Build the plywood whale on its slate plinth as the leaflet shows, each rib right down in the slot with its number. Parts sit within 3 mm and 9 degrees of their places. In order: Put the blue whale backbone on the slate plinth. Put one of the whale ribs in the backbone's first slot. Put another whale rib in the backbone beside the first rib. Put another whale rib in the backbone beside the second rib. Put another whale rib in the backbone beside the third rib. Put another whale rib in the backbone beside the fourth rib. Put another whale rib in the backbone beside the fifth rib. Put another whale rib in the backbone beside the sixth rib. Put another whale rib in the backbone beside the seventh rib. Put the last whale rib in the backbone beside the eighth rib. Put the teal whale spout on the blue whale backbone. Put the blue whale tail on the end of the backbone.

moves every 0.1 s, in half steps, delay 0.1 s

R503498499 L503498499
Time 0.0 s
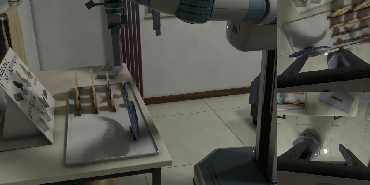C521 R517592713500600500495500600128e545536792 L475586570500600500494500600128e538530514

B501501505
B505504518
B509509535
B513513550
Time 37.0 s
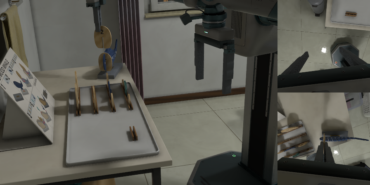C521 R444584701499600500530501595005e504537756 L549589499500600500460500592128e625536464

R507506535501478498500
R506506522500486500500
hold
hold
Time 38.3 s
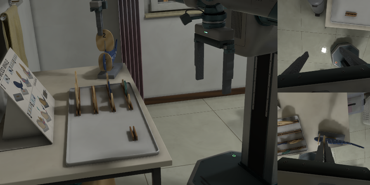C521 R445591707500600501517499599005e508540761 L549589499500600500460500592128e625537464

R502564501
R502558501
R504556500
R503562499
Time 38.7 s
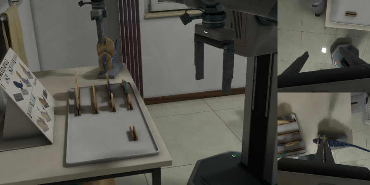C521 R445602707500600501517499599005e509542762 L549589500500600500460500592128e625537464

R502570501
R502564501
R502552501
R502530501
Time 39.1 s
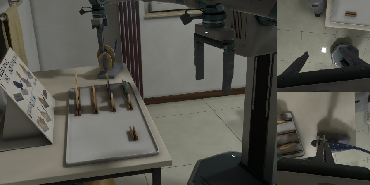C521 R445613707500600501517499599005e509545762 L549589499500600500460500592128e625537464

R503514499
R503504499
hold
hold
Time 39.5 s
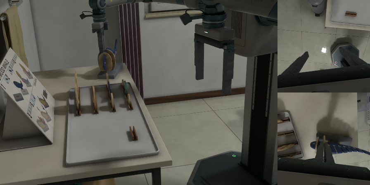C521 R445617707500600501517499599005e509546762 L549589500500600500460500592128e624537464

hold
R502498501500500500511
hold
hold
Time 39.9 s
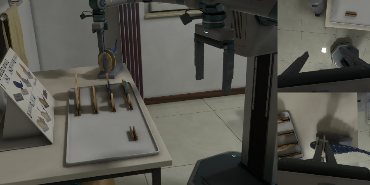C521 R445617707500600501517499599016e509546762 L549589499500600500460500592128e624537464

hold
R503484499
R503460499
R500428493500504500500
R494404483500510500500e482470483
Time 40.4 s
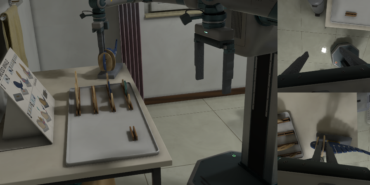C521 R445615707500600501517499599016e509546762 L549589500500600500460500592128e624537464

R486406464500520500500
R478432443500532500500
R472464425500542500500
R468492416500546500500
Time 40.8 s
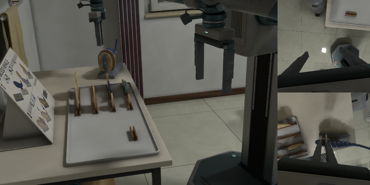C521 R443602702500600500526500597016e506542759 L549589500500600500460500592128e624536464

R468506412500548500514
R468514412500550500500
R468518412500550500500
R468518412499550502500
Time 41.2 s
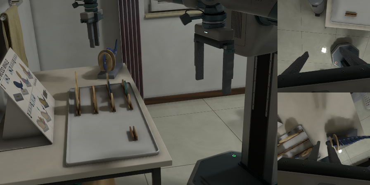C521 R438602689501600501550499587030e497540749 L549589499500600500460500592128e624536464

R467518411499550502500
R468518412499550502500e451496425
R468518412500550500500
R467518413499548502500
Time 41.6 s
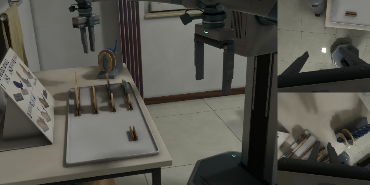C521 R432605675501600500571499570030e489540738 L549589499500600500460500592128e625536464

R466518412501548503500
R466518412501550503500
R466518412499550502500
R468518412499550502500
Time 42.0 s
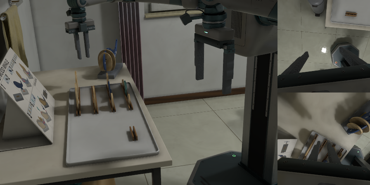C521 R427608661501600501588499548030e482540725 L549589499500600500460500592128e625536464

R471516420499546502500
R475514432499538502500
R481508449499528502500
R489506468499518502500
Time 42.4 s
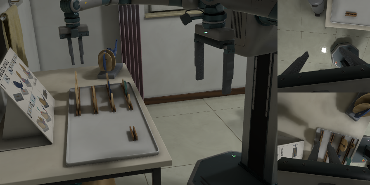C521 R421611647501600500597499522030e476542710 L549589499500600500460500592128e625536464

R494502483
hold
R501498498500502500500
hold
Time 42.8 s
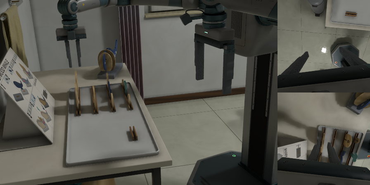C521 R420612644500600500599500517030e476542708 L549589499500600500460500592128e625536464

R502498501
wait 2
R500524500
R498546499
R500560500
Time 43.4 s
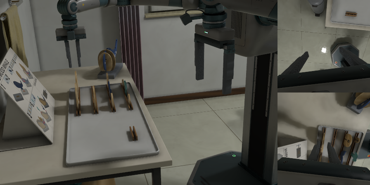C521 R420612643500600500599500516030e476542708 L549589499500600500460500592128e625536464

R499556502
R501540503499500502500
R502526501
R502512501
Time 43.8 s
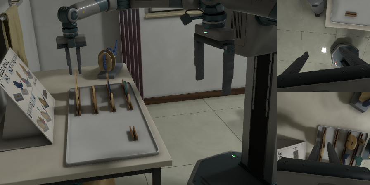C521 R419621643501600500599499516030e475547707 L549589499500600500460500592128e625536464

hold
hold
R502500501500500500470
hold
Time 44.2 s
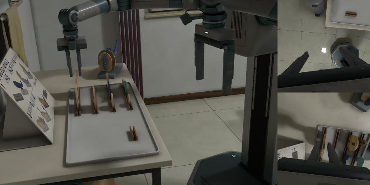C521 R419623643500600500599500516030e476548707 L549589499500600500460500592128e625536464

hold
hold
R502494501
R502472501
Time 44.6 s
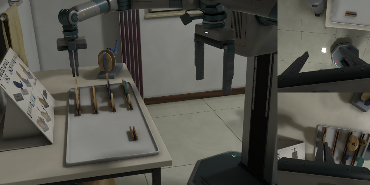C521 R419623643500600500599500516005e475548707 L549589499500600500460500592128e625536464

R502446504
R507412516500494500500
R512388530500486500500e509446524
R521384554500474500500e518444548
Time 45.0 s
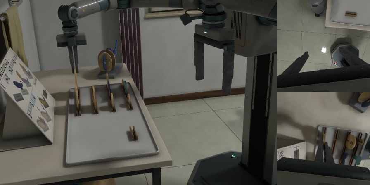C521 R420615644500600500598500518005e476543710 L549589499500600500460500592128e625536464

R530394576500462500500e526450566
R537416591500456500500
R540434598500452500500
R541448601501450498500
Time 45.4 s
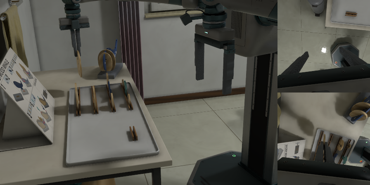C521 R424599655499600500593501537005e481536722 L549589499500600500460500592128e625537464

R541458601501450498500
R541462601501450498500
R541464601501450498500
R541464601501450498500
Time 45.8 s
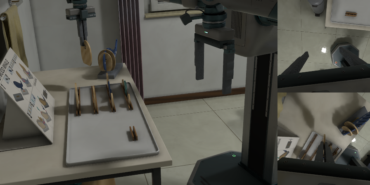C521 R430592671499600500580501561005e488535736 L549589499500600500460500592128e625537464

R541464601501448498500
R541464601500448500500
R541466601500450500500
R539464602500450500500
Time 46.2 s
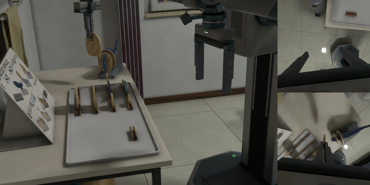C521 R436587687499600500559501580005e497535748 L549589499500600500460500592128e625537464

R541464601501450498500
R541468601501450498500
R540474598501452498500
R535492583501458498500
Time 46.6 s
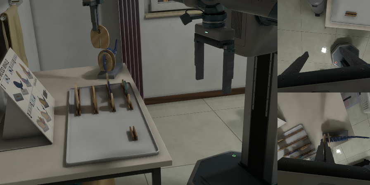C521 R441582701499600500539501592005e503536756 L549589500500600500460500592128e625537464

R525510564500468500500
R518518541500480500500
R512516523500488500500
R507508511
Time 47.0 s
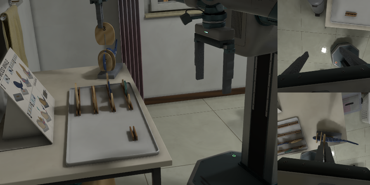C521 R445583712500600499520501598005e510539762 L549589500500600500460500592128e625537464

hold
hold
hold
R503510499503500499500
R504524500
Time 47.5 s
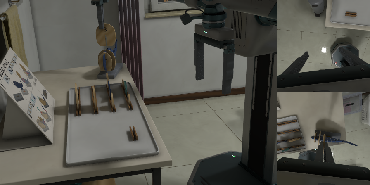C521 R446584714500600500517500598005e512539764 L549589500500600500460500592128e624537464

R504534500
R503540499
R502552501e506508506
R502564501e508510507
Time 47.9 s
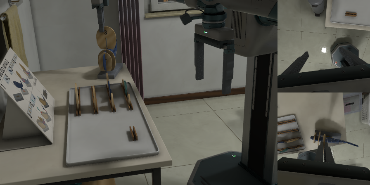C521 R446589714500600501517499598005e512540764 L549589499500600500460500592128e624537464

R503568502e508512507
R504566500e506514506
R503558499
R503556499
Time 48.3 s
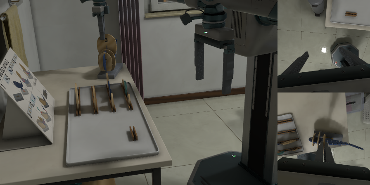C521 R446600714500600501517499598005e513543765 L549589500500600500460500592128e625536464

R502564501
R502572501
R502566501
R503552499
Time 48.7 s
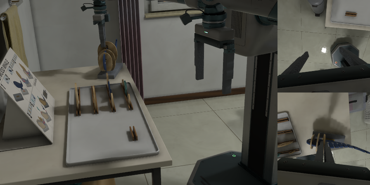C521 R446609714501600501517499598005e513544765 L549589499500600500460500592128e625536464

R503532499
hold
hold
hold
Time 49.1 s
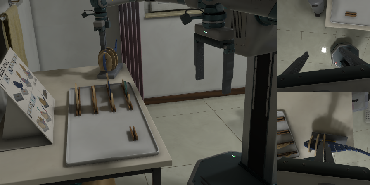C521 R446616714500600501517499598005e513546765 L549589500500600500460500592128e625536464

R502500501
hold
R502500501500500500511
hold
R502494501
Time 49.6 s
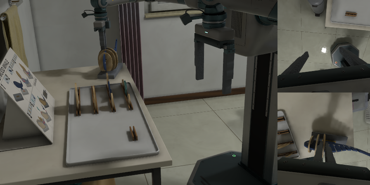C521 R446616714500600501517499598016e513546765 L549589499500600500460500592128e625536464

R503472499
R501444498
R499414486500504500500
R495398469500510500500
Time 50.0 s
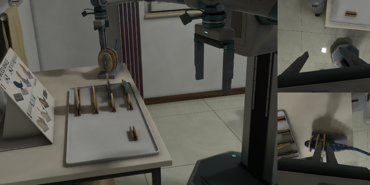C521 R446613714500600501517499598016e513546765 L549589500500600500460500592128e625536464

R490416434500522500500e454468459
R485446400500532500500
R480480377502540501500
R477500366500544500514
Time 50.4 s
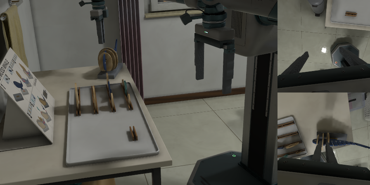C521 R445601706500600500526500596016e508542761 L549589500500600500460500592128e625536464

R477512361500544500500
R477518361500544500500
R477518361499544502500
R477518361499546502500
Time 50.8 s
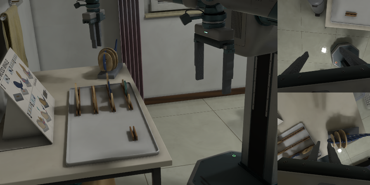C521 R441602684501600501549499587030e496540748 L549589499500600500460500592128e624537464

R477518361499546502500e435492394
R477518361499546502500
R477518361499544502500
R477518361499544502500
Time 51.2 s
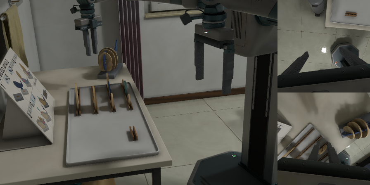C521 R437605662501600501569499573030e485539731 L549589499500600500460500592128e625537464

R477518361499544502500
R477518361499546502500
R477520361499546502500
R477518361499546502500
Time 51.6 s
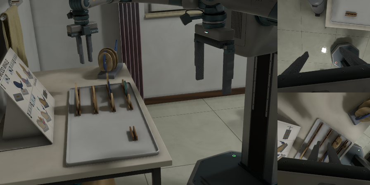C521 R432608638501600501586499551030e476539707 L549589499500600500460500592128e625537464

R476518363499544502500
R477518366499544502500
R480516384498538503500
R484512405498530503500
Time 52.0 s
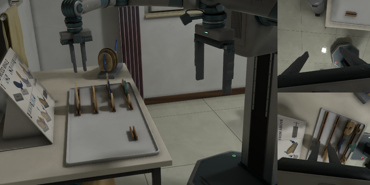C521 R429611619501600501595498531030e473541691 L549589499500600500460500592128e625537464

R491508437498520503500
R495504462499512502500
hold
hold
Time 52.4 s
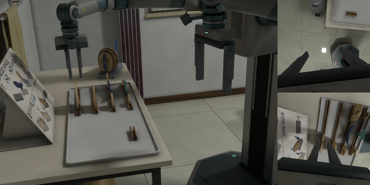C521 R427613606500600500598499518030e472542678 L549589499500600500460500592128e625537464

hold
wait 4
R500498504
hold
hold
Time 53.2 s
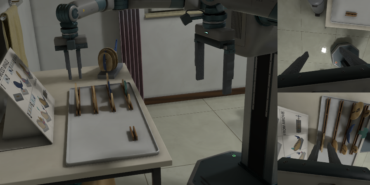C521 R426613605500600500599500517030e472542677 L549589499500600500460500592128e625537464

hold
hold
R500522500
R500546500
R500560500500502500500
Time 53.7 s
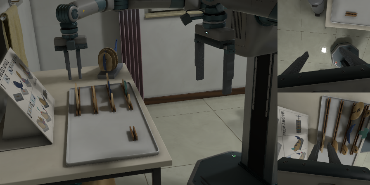C521 R426614605500600500599500517030e472543677 L549589499500600500460500592128e625537464

R500556500
R502540501
R501524503
R501512503
